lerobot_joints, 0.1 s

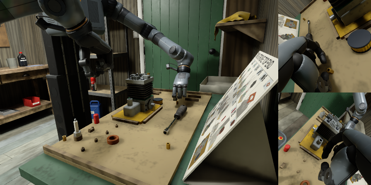R joints 11 62 -12 109 98 -83 -67, 464 -289 216, 0 0 -100, -5 100 0, 0, tips 17 34 107, 25 58 109, 6 44 75, -13 40 67. L joints 43 40 -63 73 94 -44 -57, 573 120 35, 0 0 -100, -20 98 0, 8, tips 17 -29 108, 26 -64 109, 6 -44 75, -13 -40 67. Torso joints 799. Base. Camera 848 -650 301, -53 81 -26, 84 54 -5
{"right_j1.pos": 10.8, "right_j2.pos": 61.6, "right_j3.pos": -12.0, "right_j4.pos": 108.7, "right_j5.pos": 97.7, "right_j6.pos": -83.4, "right_j7.pos": -66.8, "right_grip.pos": 0, "right_thumb_x.pos": 17.4, "right_thumb_y.pos": 34.4, "right_thumb_z.pos": 107.3, "right_index_x.pos": 24.9, "right_index_y.pos": 57.7, "right_index_z.pos": 109.1, "right_middle_x.pos": 5.6, "right_middle_y.pos": 43.7, "right_middle_z.pos": 74.9, "right_ring_x.pos": -13.1, "right_ring_y.pos": 40.3, "right_ring_z.pos": 67.2, "left_j1.pos": 43.0, "left_j2.pos": 40.0, "left_j3.pos": -63.3, "left_j4.pos": 73.2, "left_j5.pos": 93.6, "left_j6.pos": -44.2, "left_j7.pos": -56.5, "left_grip.pos": 9, "left_thumb_x.pos": 16.7, "left_thumb_y.pos": -29.0, "left_thumb_z.pos": 107.6, "left_index_x.pos": 25.5, "left_index_y.pos": -64.0, "left_index_z.pos": 108.7, "left_middle_x.pos": 5.6, "left_middle_y.pos": -43.5, "left_middle_z.pos": 74.6, "left_ring_x.pos": -13.1, "left_ring_y.pos": -40.0, "left_ring_z.pos": 66.8, "t1.pos": 798.8, "forward.pos": 0.0, "left.pos": 0.0, "turn_left.pos": 0.0}

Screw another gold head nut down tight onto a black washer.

{"right_j1.pos": 10.8, "right_j2.pos": 61.6, "right_j3.pos": -12.0, "right_j4.pos": 108.7, "right_j5.pos": 97.7, "right_j6.pos": -83.4, "right_j7.pos": -66.9, "right_grip.pos": 0, "right_thumb_x.pos": 17.4, "right_thumb_y.pos": 34.3, "right_thumb_z.pos": 107.3, "right_index_x.pos": 24.9, "right_index_y.pos": 57.6, "right_index_z.pos": 108.4, "right_middle_x.pos": 5.6, "right_middle_y.pos": 44.4, "right_middle_z.pos": 74.9, "right_ring_x.pos": -13.1, "right_ring_y.pos": 40.4, "right_ring_z.pos": 66.7, "left_j1.pos": 43.1, "left_j2.pos": 37.8, "left_j3.pos": -63.2, "left_j4.pos": 69.8, "left_j5.pos": 94.4, "left_j6.pos": -45.1, "left_j7.pos": -59.3, "left_grip.pos": 8, "left_thumb_x.pos": 16.7, "left_thumb_y.pos": -28.8, "left_thumb_z.pos": 107.6, "left_index_x.pos": 25.1, "left_index_y.pos": -64.1, "left_index_z.pos": 108.7, "left_middle_x.pos": 5.6, "left_middle_y.pos": -43.6, "left_middle_z.pos": 74.0, "left_ring_x.pos": -13.1, "left_ring_y.pos": -40.0, "left_ring_z.pos": 66.9, "t1.pos": 798.8, "forward.pos": 0.0, "left.pos": 0.0, "turn_left.pos": 0.0}
